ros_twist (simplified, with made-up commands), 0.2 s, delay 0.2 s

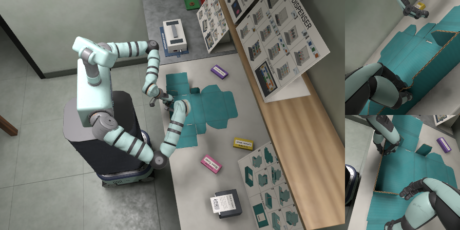R 450 -152 120, -32 -29 -90, 52 74 -43, 56, tips 13 6 105, 18 73 105, 3 77 105. L 411 11 52, 0 0 -100, -100 3 0, 0, tips 14 -32 104, 18 -40 105, 7 -41 104. Base. Camera 359 -894 1526, 4 49 -87, 99 -15 -4

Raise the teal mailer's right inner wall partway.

right_twist: {linear: {x: 0.053, y: -0.053, z: 0.005}, angular: {x: -0.11, y: 0.13, z: -1.19}}
right_gripper: {position: 0.040}
right_thumb: {thumb_x: 0.000, thumb_y: 0.028, thumb_z: 0.000}
right_index: {index_x: -0.005, index_y: -0.015, index_z: -0.001}
right_middle: {middle_x: 0.000, middle_y: -0.014, middle_z: -0.001}
left_twist: {linear: {x: 0.000, y: 0.000, z: 0.000}, angular: {x: 0.00, y: 0.00, z: 0.00}}
left_gripper: {position: 0.000}
left_thumb: {thumb_x: 0.000, thumb_y: 0.000, thumb_z: 0.000}
left_index: {index_x: 0.000, index_y: 0.000, index_z: 0.000}
left_middle: {middle_x: 0.000, middle_y: 0.000, middle_z: 0.000}
cmd_vel: {linear: {x: 0.000, y: 0.000}, angular: {z: 0.00}}
